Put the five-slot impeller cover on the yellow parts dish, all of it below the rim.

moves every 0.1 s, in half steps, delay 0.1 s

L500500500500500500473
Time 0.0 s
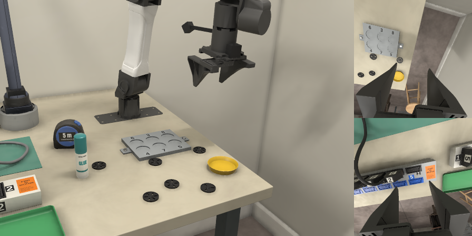C522 R381583365499600503588500548075 L527573475499600500587501549075

L493504486
L486512465
L475522435
L465530410
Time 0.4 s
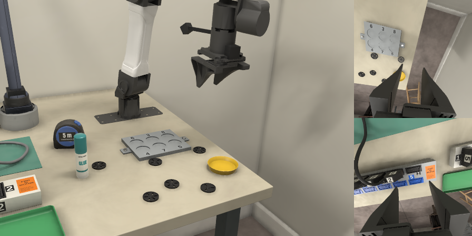C522 R381583365499600503588500548075 L525574472499600500587501549048

L458534392
L455536384
L453536383
L452536382
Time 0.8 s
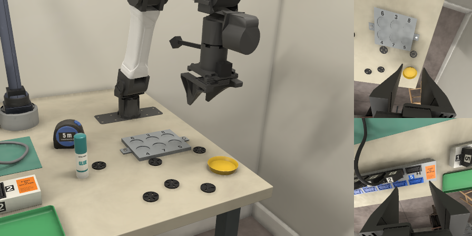C522 R381583365499600503588500548075 L518580454499600500587501549048

L451540384
L453544385
L454554392501502498500
L458564401
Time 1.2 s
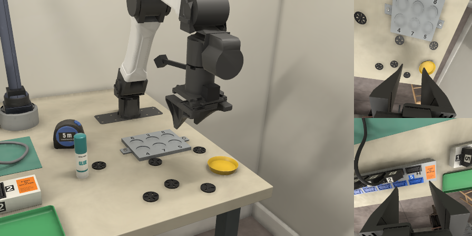C522 R381583365499600503588500548075 L511585436499600500587501549048

L466566422
L476560442
L484544464
L493526481
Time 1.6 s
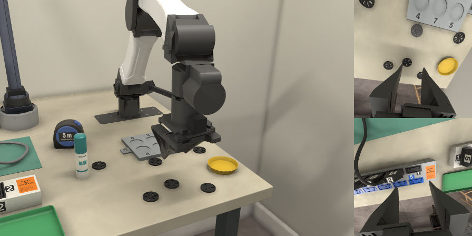C522 R381583365499600503588500548075 L505597421500600500588500548048

hold
hold
L498506495
L499516488
L500530482499498502500
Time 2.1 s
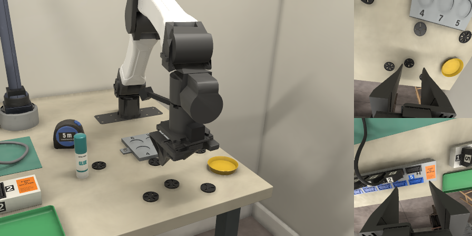C522 R381583365499600503588500548075 L504599420499600500588500548048

L500544480498500504500
L498550481496500505500
L495548487496500505500
L494544493497500505500
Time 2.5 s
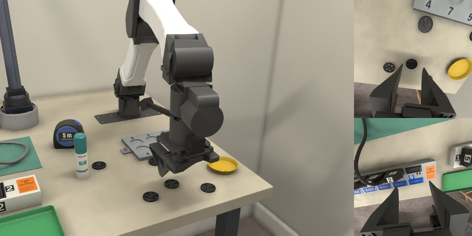C522 R381583365499600503588500548075 L504605417498600499588502548048

L497538496
L498530499500500504500
L499520502
hold
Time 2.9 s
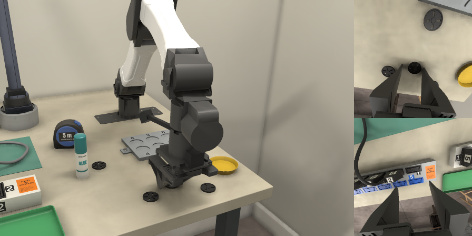C522 R381583365499600503588500548075 L504610416496600497587505548048

hold
L501516503502500501479
hold
hold
L499516502
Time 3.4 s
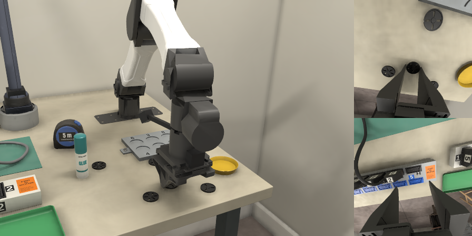C522 R381583365499600503588500548075 L504610416496600497587505548031

L499506502
L503490504501500503494
L508466506
L516440508
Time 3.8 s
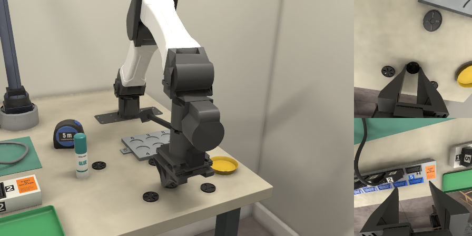C522 R381583365499600503588500548075 L504609417495600498587506548031

L536432517
L563440536
L585460553
L598476564
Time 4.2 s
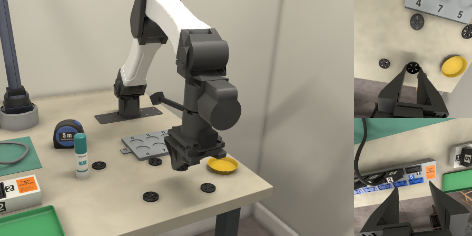C522 R381583365499600503588500548075 L511600421495600498587505548031

L596490563
L586500561
L569510550
L552516535
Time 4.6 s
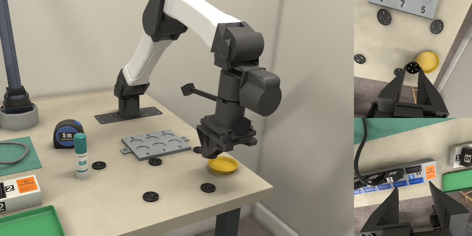C522 R381583365499600503588500548075 L527599431495600498587505548031

L534518522
hold
hold
L499508502
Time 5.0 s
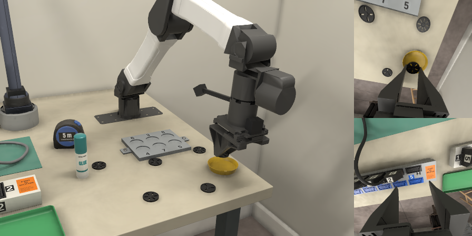C522 R381583365499600503588500548075 L533601435496600497587505548031

hold
L501516503
L506528505
L508538506
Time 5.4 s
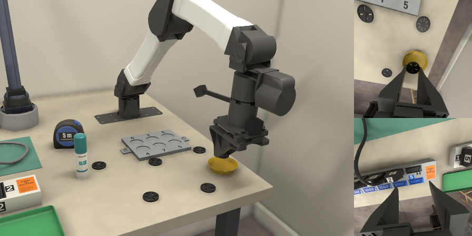C522 R381583365499600503588500548075 L534602436496600497587505548031

L505542504
L502538501
L500530500
L500522500
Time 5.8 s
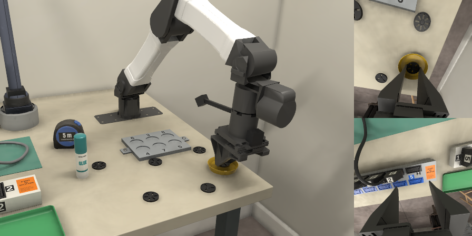C522 R381583365499600503588500548075 L535608436496600497587505548031

hold
hold
L499510502501500503510
L499512502501500503508
hold
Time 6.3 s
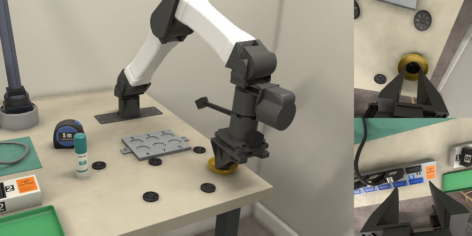C522 R381583365499600503588500548075 L535609436496600497587505548039

hold
L499500502
L497480501
L498452499499500502521
L504418497
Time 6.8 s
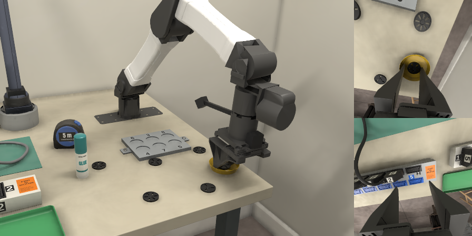C522 R381583365499600503588500548075 L534608436495600498587505548039

L504402497
L504402497
L500424500
L499454502
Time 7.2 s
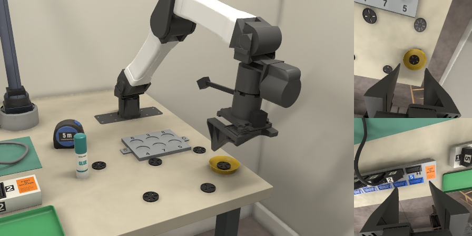C522 R381583365499600503588500548075 L535595436495600498587506549060

hold
hold
hold
hold
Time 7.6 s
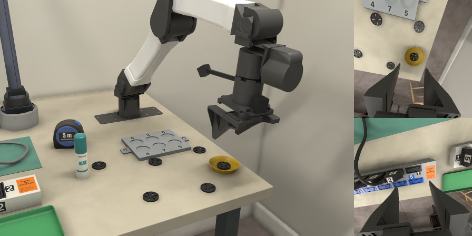C522 R381583365499600503588500548075 L534590436495600498587506549060

hold
hold
hold
hold
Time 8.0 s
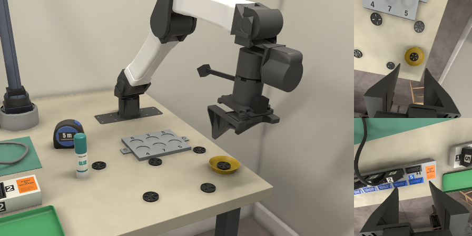C522 R381583365499600503588500548075 L534590436495600498587506549060

hold
hold
hold
hold
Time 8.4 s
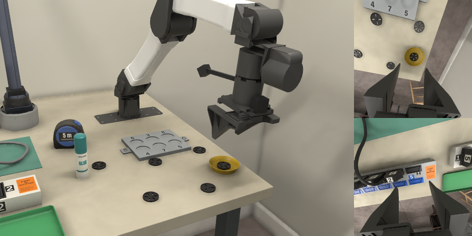C522 R381583365499600503588500548075 L534590436495600498587506549060

done
